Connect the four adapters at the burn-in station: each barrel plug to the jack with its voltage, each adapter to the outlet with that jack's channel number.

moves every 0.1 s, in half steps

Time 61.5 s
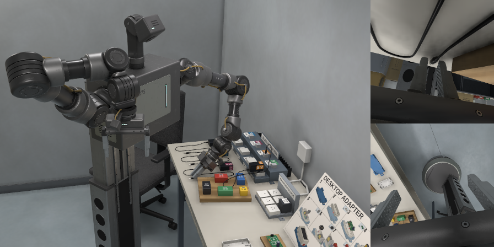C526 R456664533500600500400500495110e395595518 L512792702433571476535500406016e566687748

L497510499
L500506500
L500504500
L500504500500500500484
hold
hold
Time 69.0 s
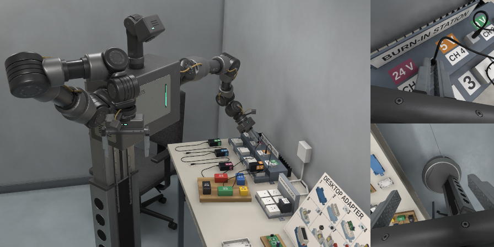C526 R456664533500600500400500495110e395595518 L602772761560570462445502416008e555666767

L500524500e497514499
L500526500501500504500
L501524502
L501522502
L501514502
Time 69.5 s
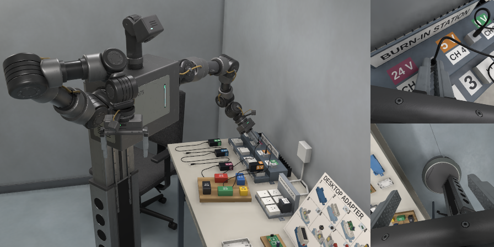C526 R455665532500600500400500495110e395595518 L602773761561570462445502416008e555668767

L501506502501500504500
L499502503499500503500
L499496503
L501496502500498500500
hold
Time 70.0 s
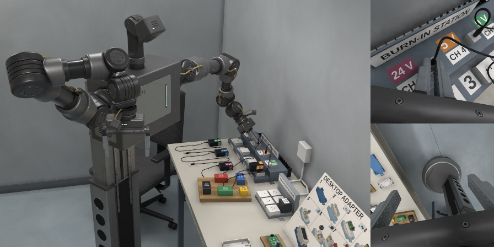C526 R456664533500600500400500495110e395595518 L602773761560571462445501416008e555666767

hold
hold
L500500500500500500500
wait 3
L500500500500500500514
L498498501
L499498503
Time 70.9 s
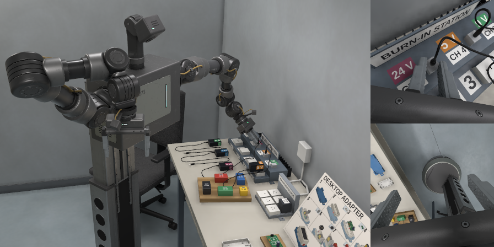C526 R456664533500600500400500495110e395595518 L602773761560571462445501416022e555666767

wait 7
L499500498
L499498498
hold
hold
hold
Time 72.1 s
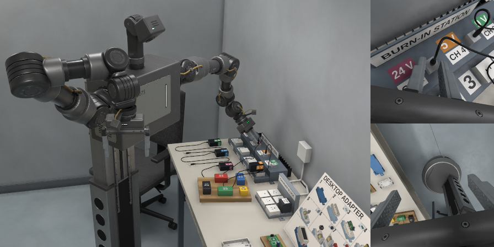C526 R456664533500600500400500495110e395595518 L602773761560571462445501416022e555666768

L480480506506498508500
L459460508512496518500
Re500500500 L441454491517494529500e463380531
L429466465518494538497
L428476449520492542500
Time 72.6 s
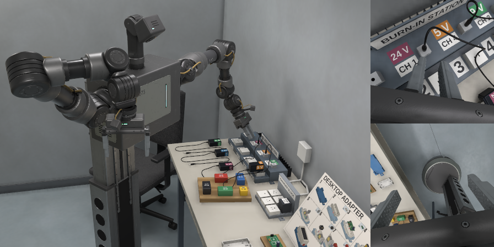C526 R456664533500600500400500495110e395595518 L592766759548583472449500414022e549646773

L429482444521490543500
L431488443520490544500
L432490444520490544500
L432494444519490543500
L434498443519488543500
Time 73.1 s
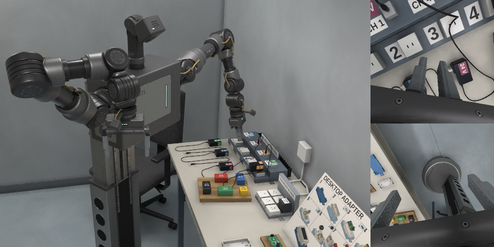C526 R456664533500600500400500495110e395595518 L574762745516598490457498410019e547636773

L435504442519488543500
L440510441517486544500
L444516441515486545500
L446522440515486545500
L448526439514486543500
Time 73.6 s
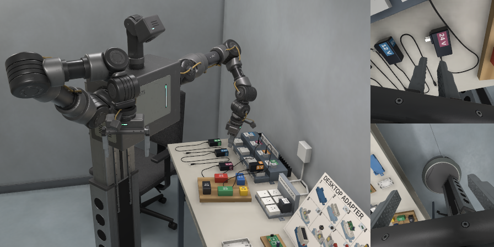C526 R456664533500600500400500495110e395595518 L559764731479598504468497405019e556652767

L449530438514484543500
L451530437513484544500
L451530437513484544500
L454526437511486543500e540584426
L456524440512486540500e539566424
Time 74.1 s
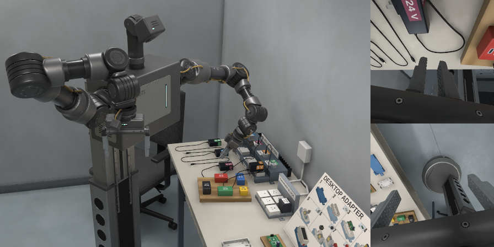C526 R456664533500600500400500495110e395595518 L547771715444582509482498402019e567677753

L465520451509490532500e533546433
L475516466505492523500e524532449
L486508483503496512500
hold
L497500499
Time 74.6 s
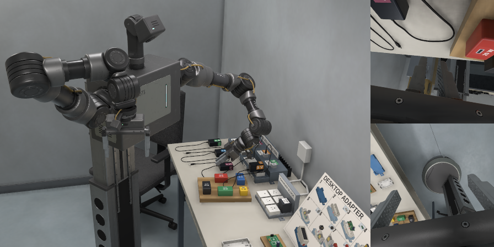C526 R456664533500600500400500495110e395595518 L542774708430571509488500401019e572684742

hold
hold
B500500504
B500500517
B500500535
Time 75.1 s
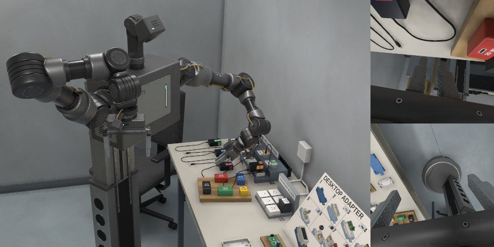C526 R458664533500600500400500493110e398595517 L540774709430571508489500401019e570684744

L500500504 B500500550
R505498504 B500500561
L500502504 B500500566
B500500565
B500500556
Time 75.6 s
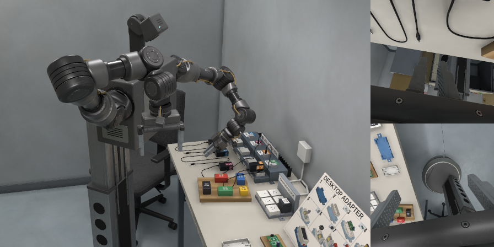C526 R484664540500600500404500472110e429595510 L526775730430571492511500401019e547684770

B500500544
B500500529
L501498496
R497500497
hold
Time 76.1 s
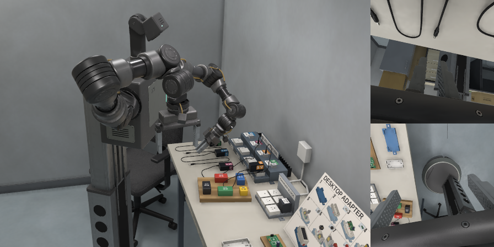C526 R494664544500600500407500463110e442595510 L518775737431571485521500402019e536684779

hold
hold
R501500502
hold
hold
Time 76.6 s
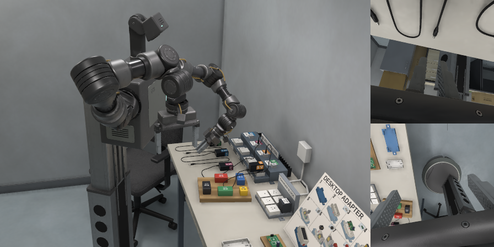C526 R494664544500600500407500463110e441595509 L518775736431571486520500402019e536684779

hold
R499502498 L500502500
R500512500e500512500 L500512500e500512500
R500526500e500528500 L500526500e500528500
R500538500e500540500 L500538500e500540500
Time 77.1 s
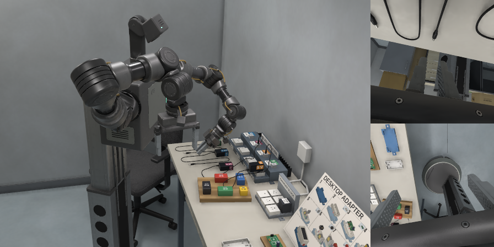C526 R494667543500600500407500463110e441597509 L518777736431571486520500402019e536687778

R500538500e498540501 L500538500e501538502
R500528500e499528502 L500528500e501528502
hold
hold
hold
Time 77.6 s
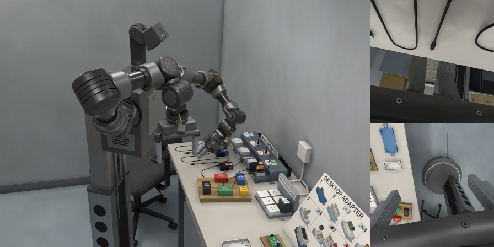C526 R494672543500600500407500463110e441603510 L519783736431571486520500402019e536693779

hold
hold
L487518497
L474534496500498500500e501508496
L468540496
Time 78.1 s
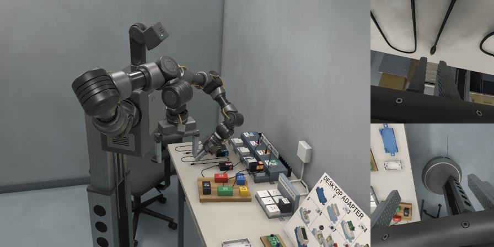C526 R494672543500600500407500463110e441603510 L515787736431571485521500402019e536694778

L475536498
L481528499500498500500
L489520499
L496512499
L498510499
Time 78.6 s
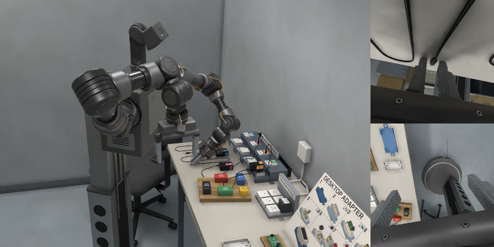C526 R494672543500600500407500463110e441603510 L512793736431571484522500402019e535697777

L500506500
L500504500
L500504500500500500481
hold
hold
hold
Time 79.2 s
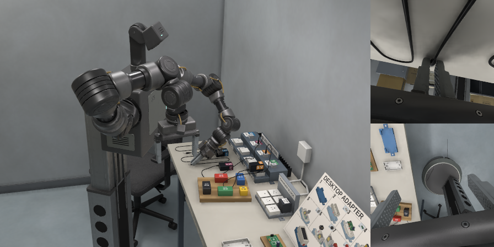C526 R494673543500600500407500463110e441603510 L512793735431570484522500402008e535697777

hold
hold
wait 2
L514478507502502491500
L532452512504504483500
L550436524502510475500
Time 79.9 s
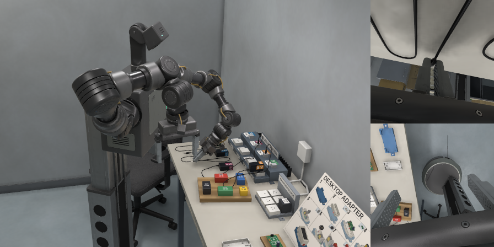C526 R494672543500600500407500463110e441603510 L516787737436576487520500402008e534693780

L554442533499516471500
L558452539498522469500
L556464539498524469500
L556470541498526469500
L554472542496526470500
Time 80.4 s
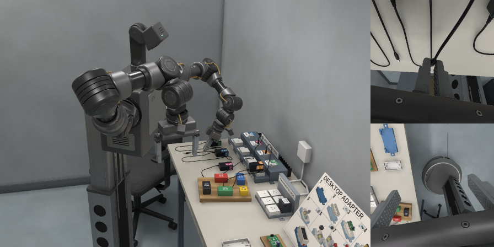C526 R494672543500600500407500463110e441603510 L530777747457590496500495400008e530680787

L556470541496526470500
L556470539498526469500
L558470539498524469500
L558472541496524468500
L561474544494522469500
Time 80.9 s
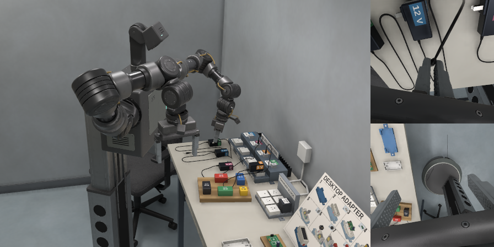C526 R494673543500600500407500463110e441603510 L545769757482598500477495403008e523670793

L567474545491520465500
L571478544489514466500
L574480545485510465500
L576486546483508465500
L576488546481504466500
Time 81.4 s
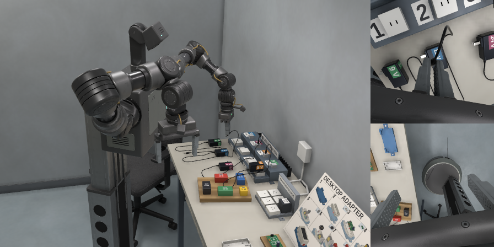C526 R494672543500600500407500463110e441603510 L563764768510599489464493407008e512660798

L576492544477500467500
L576496544475498467500
L575498542473496468500
L573498543474494470500
L573498543474494470500
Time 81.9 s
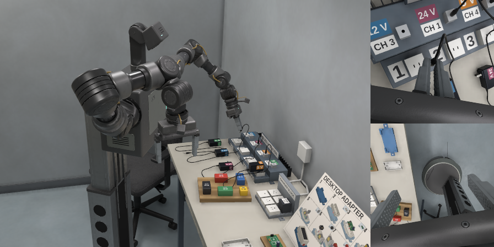C526 R494672543500600500407500463110e441603510 L582763779536588469463483409008e509658799

L571500544474494470500
L568506538474494472500
L560514534476494473500
L541530522482496478500
L519540510490496484500
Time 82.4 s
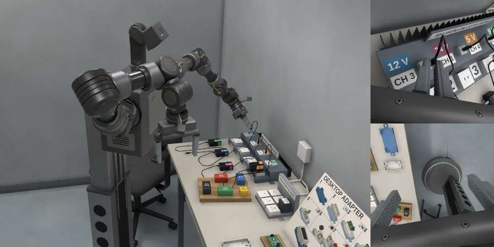C526 R494672543500600500407500463110e441603510 L596767788555570456462474411008e516669796

L504530501
L499512498497498497500
hold
hold
hold
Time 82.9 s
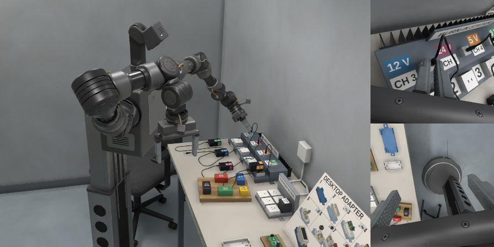C526 R494672543500600500407500463110e441603510 L596769788558568455462474411008e518673795

L499506498
L498510499
L498512499
L498510501
L501506502
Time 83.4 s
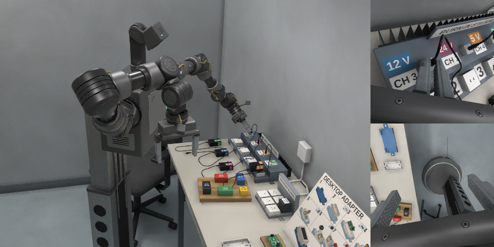C526 R494672543500600500407500463110e441603510 L596771788558568455462474411008e518675794

L501504502502500499500
L500506500513498495500
L499508498524498490500
L499510496534500487500
L497510495534500489500
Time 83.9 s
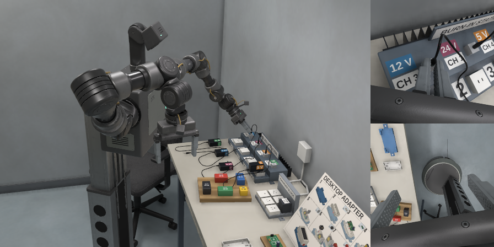C526 R493673543500600500407500463110e441603510 L596771787564570467461492408008e517672796

L497512495523500494500
hold
L498512499501502502500
hold
hold
hold
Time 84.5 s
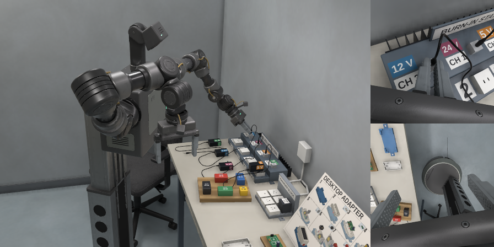C526 R494673543500600500407500463110e441603510 L596771787566569472461500408008e516670796

L500502500495502505500
L502496499487502507500
L502492501480500509500
L502490501474500511500
L501490502472500511500
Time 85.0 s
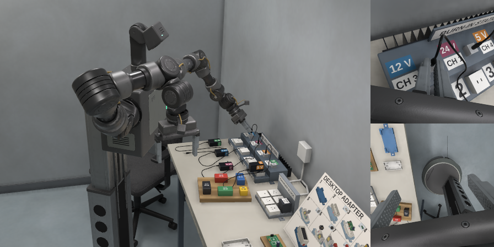C526 R494672543500600500407500463110e441603510 L596770787562569463461486409008e516671796

L500494500476500510500
L500498500485500506500
L500500500
hold
hold
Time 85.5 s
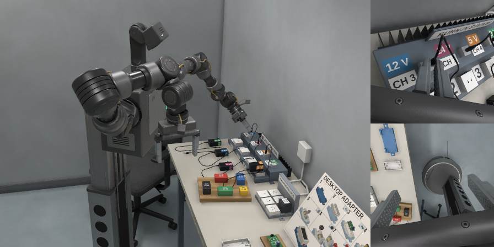C526 R494672543500600500407500463110e441603510 L596769787558567455462474411008e518673795

hold
L501504502
L503510503
L502512501
L502510501
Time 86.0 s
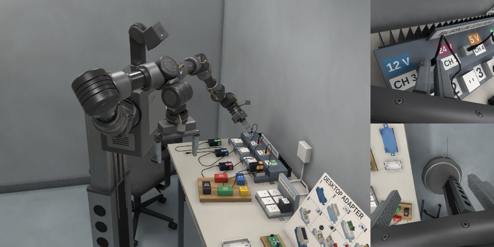C526 R494672543500600500407500463110e441603510 L596771788558567455462474411008e518675795

L501506502
L501504502501498498500
L501506502513498495500
L499508498524500490500
L499508496534500487500
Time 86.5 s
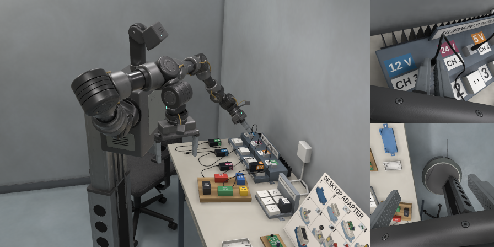C526 R494672543500600500407500463110e441603510 L596772788562568460462482409008e518674795

L497508495534500487500
L497506497523500492500
hold
hold
hold
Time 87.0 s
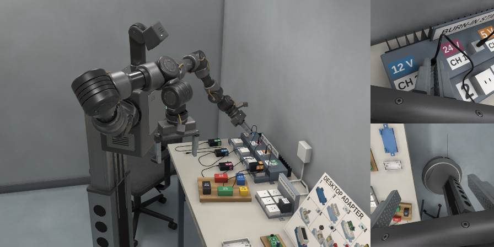C526 R494673543500600500407500463110e441603510 L596772787567569472461500408008e516671796

hold
L499514498501500504500
L499522498
L500528500502500506500
L500534500
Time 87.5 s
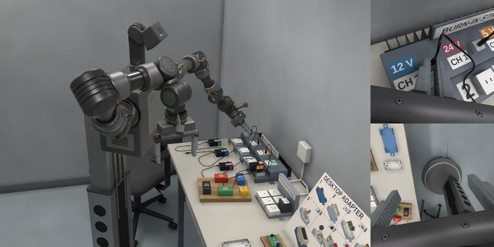C526 R493673543500600500407500463110e441603510 L596773787567569472461500408008e517672796

hold
hold
L500516500
L500508500501500502500
L500502500
L500498500
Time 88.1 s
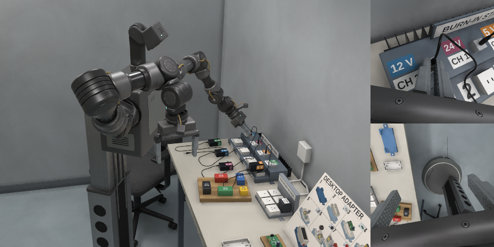C526 R494673543500600500407500463110e441603510 L596774787566570472461500408008e517672796

hold
hold
L500498500499500498500
hold
L500498500500500500514
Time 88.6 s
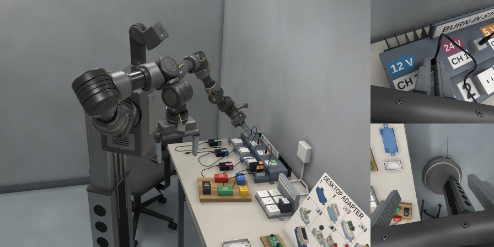C526 R494672543500600500407500463110e441603510 L596774787566570472461500408008e517672796

hold
hold
hold
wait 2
L499502498
hold
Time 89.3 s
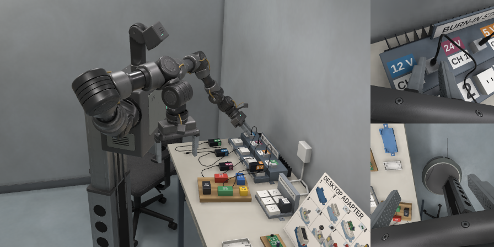C526 R494672543500600500407500463110e441603510 L596773787566570472461500408022e516672796

hold
hold
L482478503504502509503
L463460501511506518513
L456456482518512522500
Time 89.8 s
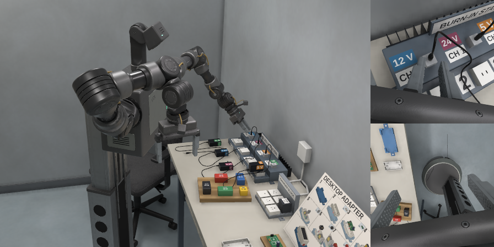C526 R494672544500600500407500463110e441603510 L592769787560576474459501409030e514666797

L460470457524518521523
L467482443528522520500
L472490439528524520510
L474492439528524520500
L474492439528524520510
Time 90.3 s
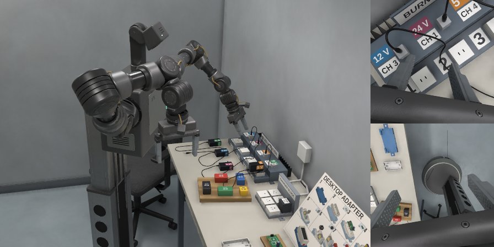C526 R494672543500600500407500463110e441603510 L584765773542589484441513420063e511659799

L472492439528522520500
L470494440528522522507
L470498440528522522500
L470502442528524522505
L469508444528522520500
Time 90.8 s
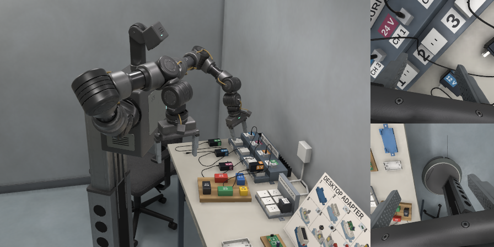C526 R494672543500600500407500463110e441603510 L576764758524597501424519438078e519666795

L469512444528522522504
L467516445528522522500
L469520444528522522500e585552439
L469524446526520520500e591536427
L472526449526518520500e599512419
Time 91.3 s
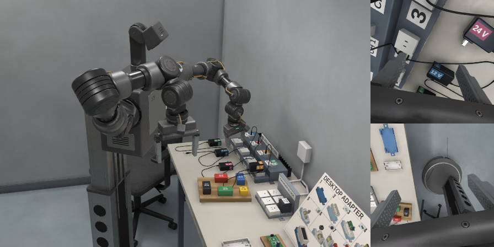C526 R494672543500600500407500463110e441603510 L568769744509597521411517458082e537678783

L469528452526518520500e605494403
L470526454528518520500e609484385
L467528453528520522500e604488368
L467528453530520521500e591500359
L469528452530520521500e575514350
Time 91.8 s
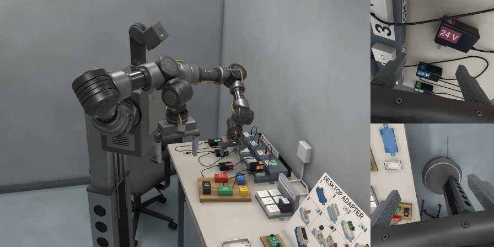C526 R494672543500600500407500463110e441603510 L561776733499590543403509477082e563677754

L469526452528520522500e558520351
L473524459523516519500e539520370
L479518468518512514500e525512396
L487510481510508508500e512506435
Le505500472
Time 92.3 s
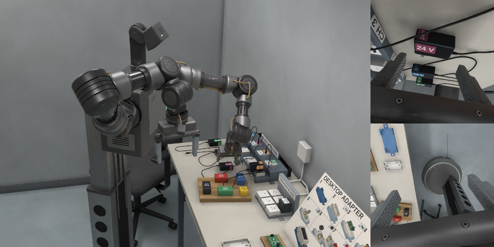C526 R494673543500600500407500463110e441603510 L556780724494582557401500490082e572680724

hold
hold
hold
L502512501500494500492
L505524503500490500500e499508496
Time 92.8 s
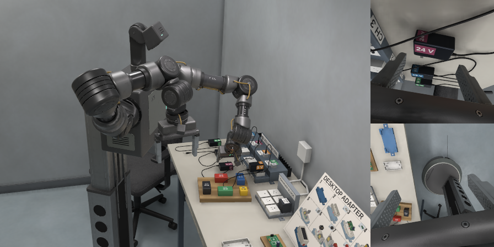C526 R494673543500600500407500463110e441603510 L556782725493582557401500487075e572681724

L505530505500490500500e501506487
L503528503e500506485
L501528502e497514490
L499530502e496520493
L499528502
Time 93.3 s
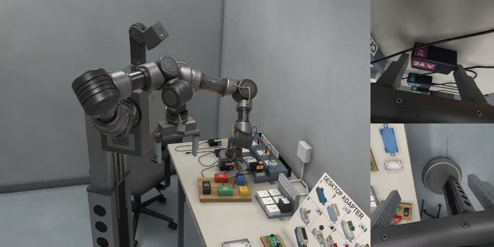C526 R494673543500600500407500463110e441603509 L556789726491582557401500484074e572684721

L499522502
L500514500
hold
L500502500
hold
L498500501500500500460
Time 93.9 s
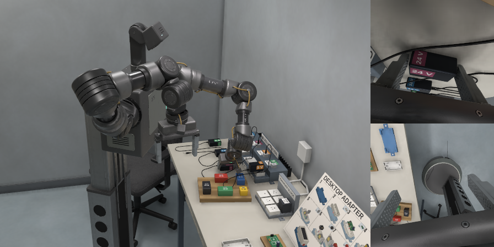C526 R494672543500600500407500463110e441603510 L556792726491582557401500484074e571686720

L499500502500500500460
L501500502500500500460
L500500500500500500490
L500500500500500500490
L500500500500500500490
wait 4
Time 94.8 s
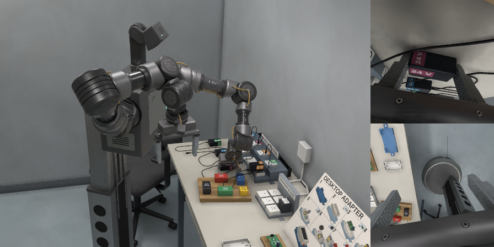C526 R494672543500600500407500463110e441603510 L556792726491582557401500484069e571686720

L487470499489500499500
L475442498478500495500
L461430508467500494500
L445442520464498495500
L435458529459498494500e440466666
